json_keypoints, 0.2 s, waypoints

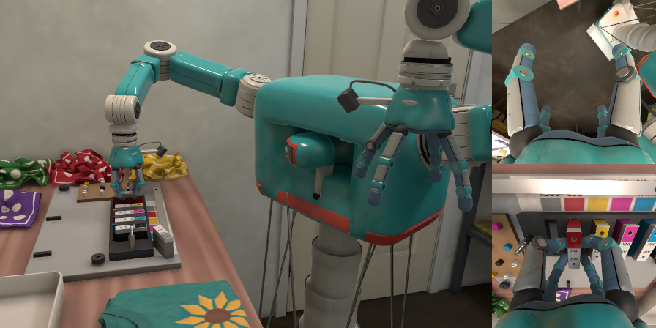R 387 -368 81, -1 0 -100, 93 36 -1, 24, tips 0 -19 122, 19 0 122, 0 19 122, -18 0 122. L 317 333 301, 1 1 -100, 0 -100 -1, 126, tips 0 73 123, 73 0 123, 0 -73 123, -73 0 123. Base. Camera 817 598 488, -62 -73 -30, -77 64 3
{"right": {"points": [388.7, -367.9, 201.3, 366.6, -375.9, 81.6, 408.0, -359.7, 81.1], "thumb": [0.0, -18.7, 122.2], "index": [19.1, 0.0, 121.9], "middle": [0.0, 19.1, 122.1], "ring": [-18.4, 0.0, 122.2]}, "left": {"points": [315.6, 331.7, 420.8, 316.5, 259.5, 300.3, 316.7, 405.6, 301.4], "thumb": [0.0, 72.7, 123.1], "index": [72.8, 0.0, 123.1], "middle": [0.0, -72.8, 123.1], "ring": [-72.8, 0.0, 123.1]}, "base": [0.0, 0.0, 0.000]}

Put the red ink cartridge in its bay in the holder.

{"right": {"points": [388.7, -367.8, 190.2, 373.4, -373.2, 70.3, 401.3, -362.3, 70.0], "thumb": [0.0, -9.7, 118.2], "index": [5.8, 0.0, 116.1], "middle": [0.0, 4.2, 115.0], "ring": [-3.3, 0.0, 114.8]}, "left": {"points": [315.5, 331.7, 420.9, 316.4, 259.6, 300.3, 316.6, 405.7, 301.5]}}
